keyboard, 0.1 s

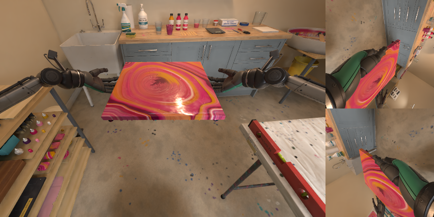R 192 266 508, -85 -14 52, 11 90 43, 15, tips 69 88 87, 30 114 118, 5 122 125, -19 114 119, -43 97 103. L -188 267 508, 85 -14 50, 11 -89 -43, 16, tips 69 -87 87, 30 -115 118, 6 -122 125, -19 -115 119, -43 -97 103. Base. Head 0 38. Camera 489, 0 68 73, 100 0 0

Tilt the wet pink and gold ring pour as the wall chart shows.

R> x1 L> x1 B 3 2 0.4
